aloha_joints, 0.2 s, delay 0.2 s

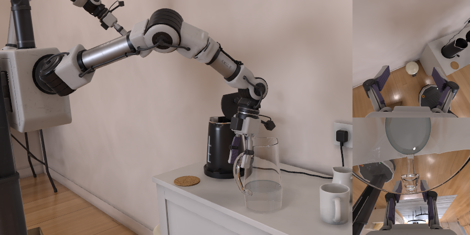R joints 130 56 75 -48 -66 172, 429 -646 970, -29 2 -96, -11 -99 1, 46. L joints 170 9 105 24 -29 132, 598 231 1352, 61 -30 -73, -44 -90 0, 96. Torso joints 742. Camera -403 -1496 1361, 57 79 -20, 80 -60 -7
[2.969, 0.151, 1.826, 0.422, -0.512, 2.305, 1.00, 2.268, 0.971, 1.309, -0.831, -1.155, 2.998, 0.48, 0.742]

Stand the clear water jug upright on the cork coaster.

[2.969, 0.151, 1.826, 0.421, -0.512, 2.306, 1.00, 2.303, 0.962, 1.295, -0.828, -1.200, 2.992, 0.48, 0.742]
